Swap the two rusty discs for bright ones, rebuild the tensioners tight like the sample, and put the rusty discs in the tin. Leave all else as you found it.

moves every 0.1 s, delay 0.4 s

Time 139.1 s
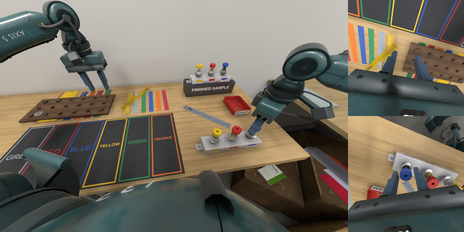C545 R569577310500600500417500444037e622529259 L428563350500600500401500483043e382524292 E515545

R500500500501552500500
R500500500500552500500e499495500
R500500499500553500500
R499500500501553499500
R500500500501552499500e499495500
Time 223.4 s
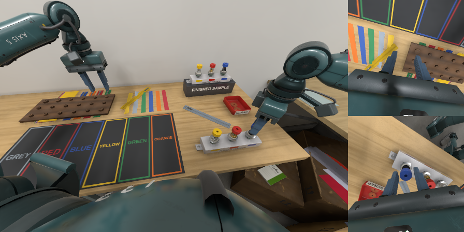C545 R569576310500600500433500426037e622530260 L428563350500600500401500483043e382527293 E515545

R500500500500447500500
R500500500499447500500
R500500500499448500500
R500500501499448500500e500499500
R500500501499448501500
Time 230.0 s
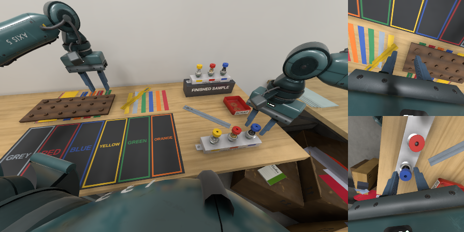C545 R569576310500600500432500574037e622526259 L428563350500600500401500483043e382527293 E515545

R500500500499447500500
R500500500499448500500e500500500
R500500500499448500500
R500500500499448501500
R500500500499448501500
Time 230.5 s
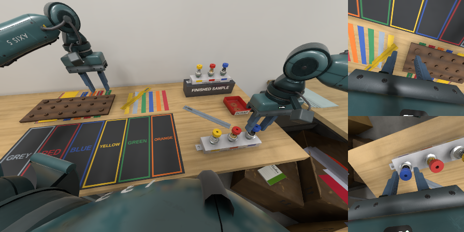C545 R569577310500600500401500485037e622529259 L428563350500600500401500483043e382527293 E515545

R501500500500448500500
R500500500500448500500e500500500
R500500501499448500500
R500500501499448500500
R500501500499448501500
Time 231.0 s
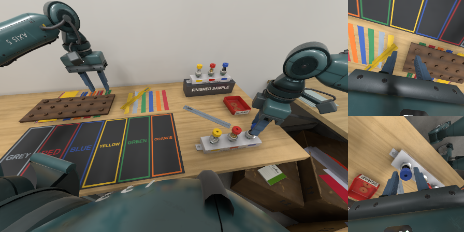C545 R569576310500600499458499409037e622530260 L428563350500600500401500483043e382527293 E515545

R500500499500448501500e501500498
R500500500500448500500
R500499500499448500500
R500500500499448500500
R500500500500448501500
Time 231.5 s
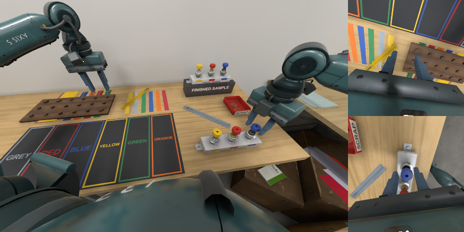C545 R569577311500600499552499415037e622532260 L428563350500600500401500483043e382527293 E515545

R500500500500447501500e500502500
R500500500499451500500
R500500500500470500500
R500500500500489500500
R500500500
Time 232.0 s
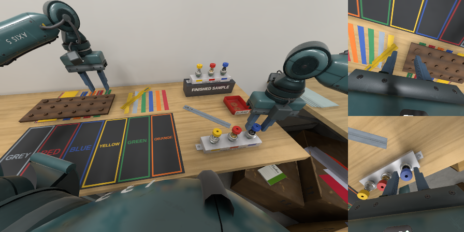C545 R569576310500600500600500495037e622533260 L428563350500600500401500483043e382527293 E515545

R500500500500500500463
hold
R500500500
hold
R500500500500504500500
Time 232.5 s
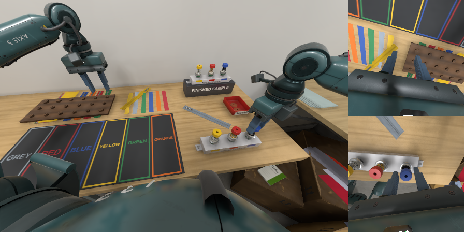C545 R569577310500600500591500542037e622534260 L428564350500600500401500483043e382527293 E515545

R500500500500522500500
R500500500500542500500e500495499
R500500500501550500500
R500500500501552499500
R499500500501552499500
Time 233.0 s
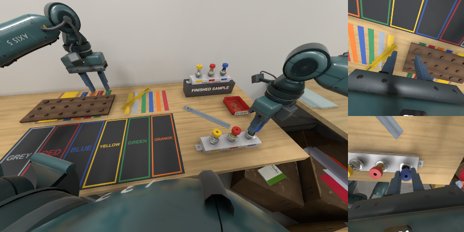C545 R569577310500600500592500540024e622534260 L428564350500600500401500483043e382527293 E515545

R499500500501552499500
R499500500501552499500e500496500
R499500500501552499500
R499500500501552499500
R499500500500552499500e499497501
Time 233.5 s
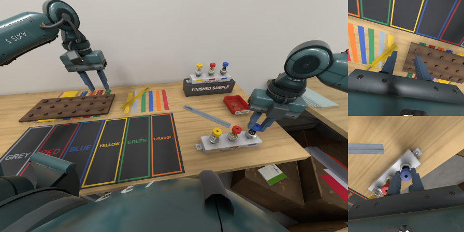C545 R569576310500600500589500454024e622532260 L428562350500600500401500483043e382527293 E515545

R499500500500552499500
R499500501501552499500e499494500
R499500501501552499500
R499500501501552500500
R499500501501552500500
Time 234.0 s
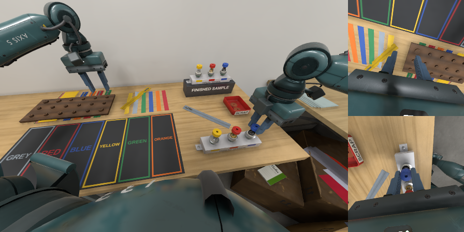C545 R569577310500600500511500401024e622531260 L428563350500600500401500483043e382527293 E515545

R499500501501553499500e500496500
R499500501502553499500
R499500501502552499500
R499500501501552499500e499495500
R499500501501552499500
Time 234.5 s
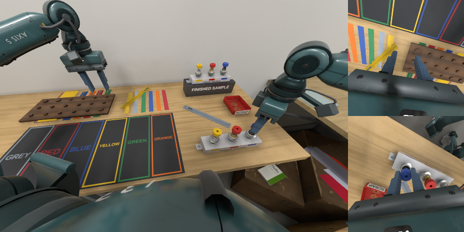C545 R569576310499600499424499435024e622529259 L428563350500600500401500483043e382527293 E515545

R499500501501552499500
R500500501501552499500
R500500501501552498500e499494500
R500500501501552498500
R500500501501552499500
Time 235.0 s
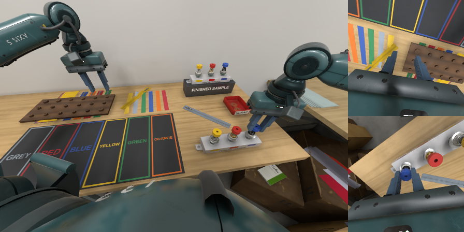C545 R569577310499600499404499528024e622528259 L428563350500600500401500483043e382527293 E515545

R500500501501552499500
R500501501501553499500e499494500
R500501500501549499500
R500501500501530499500
R500501500501511499500
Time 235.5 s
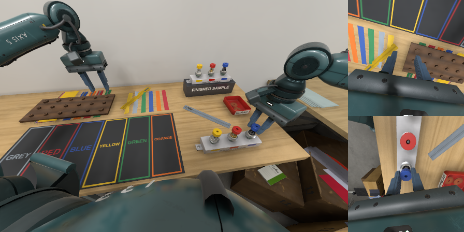C545 R569576310499600500470500595024e622526259 L428563350500600500401500483043e382527293 E515545

hold
hold
R500501500500499500513
hold
R500500500
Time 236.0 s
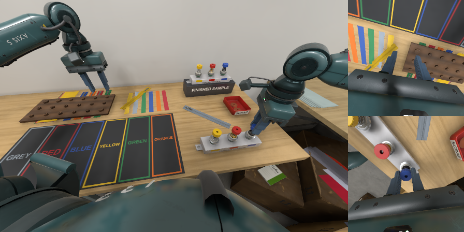C545 R569577310500600500536500593024e622525259 L428563350500600500401500483043e382527293 E515545

hold
R500499500501496499500
R500500500500478500500
R500500500499459500500
R501500500499450500500e500502500
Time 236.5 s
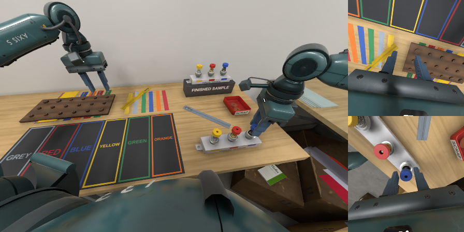C545 R569577310499600500535500594037e622525259 L428563350500600500401500483043e382527293 E515545

R500500500499448500500
R500500500499448501500
R500500500499448501500
R500500500500448500500e500500500
R500500500500448500500
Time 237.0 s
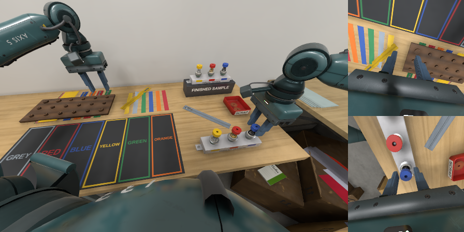C545 R569577310500600500494500600037e622526259 L428563350500600500401500483043e382527293 E515545

R500500500499448500500
R500501501499448500500
R500500501499448500500
R500500500499448500500e500500500
R500500500499448501500
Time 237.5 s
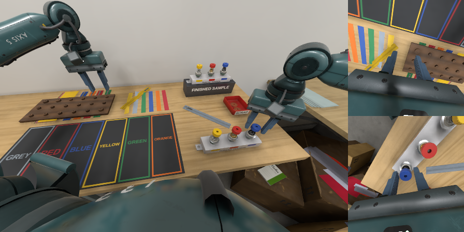C545 R569577310500600500414500551037e622527259 L428563350500600500401500483043e382527293 E515545

R500500500499447501500
R500500500499447500500
R500500500500448500500
R500499500500448500500e500500500
R501500500499448500500
